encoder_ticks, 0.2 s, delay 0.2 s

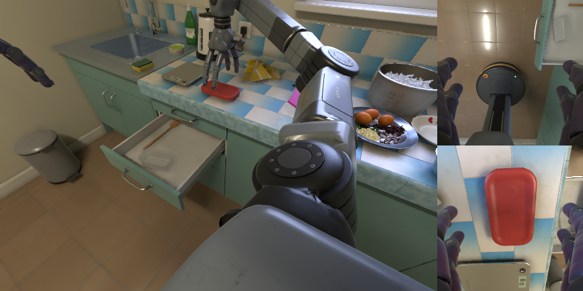R joints 62 88 -43 64 -99 107 66, 495 -723 389, 0 1 -100, 2 100 1, 151, tips 22 -87 176, 22 87 176, -22 87 176, -22 -87 176. L joints 131 4 -116 55 -45 98 -45, 609 -98 568, 0 0 -100, 0 -100 0, 151, tips 22 88 176, 22 -88 176, -22 -88 176, -22 88 176. Torso joints 440. Camera 94 -69 747, 38 -59 -71, -84 -54 0
2757,3047,1555,2781,920,3266,2798,151,22,-87,176,22,87,176,-22,87,176,-22,-87,176,3538,2090,728,2675,1539,3159,1535,151,22,88,176,22,-88,176,-22,-88,176,-22,88,176,440

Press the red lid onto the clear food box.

2761,3039,1557,2779,910,3268,2797,151,22,-87,176,22,87,176,-22,87,176,-22,-87,176,3538,2090,728,2675,1539,3160,1534,151,22,88,176,22,-88,176,-22,-88,176,-22,88,176,440
